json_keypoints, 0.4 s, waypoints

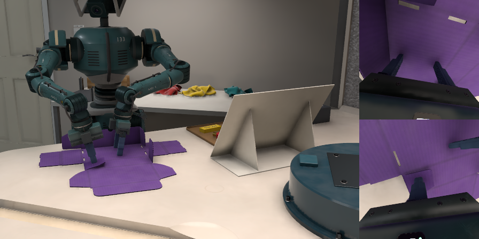R 611 -115 23, 0 22 -98, 0 98 22, 0. L 506 -15 16, 0 -17 -98, 100 1 0, 80. Base. Camera 2005 -180 542, -93 25 -27, 26 96 -1
{"right": {"points": [611.4, -140.8, 139.8, 611.4, -124.7, 20.4, 611.4, -105.1, 24.7]}, "left": {"points": [505.5, 5.5, 134.4, 555.6, -14.6, 16.2, 455.9, -16.0, 16.2]}, "base": [0.0, 0.0, 0.000]}

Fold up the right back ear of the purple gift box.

{"right": {"points": [606.6, -140.5, 189.7, 613.6, -157.0, 67.4, 613.3, -98.2, 73.7]}, "left": {"points": [505.8, 5.4, 124.6, 555.5, -14.9, 6.2, 455.7, -16.1, 6.7]}}
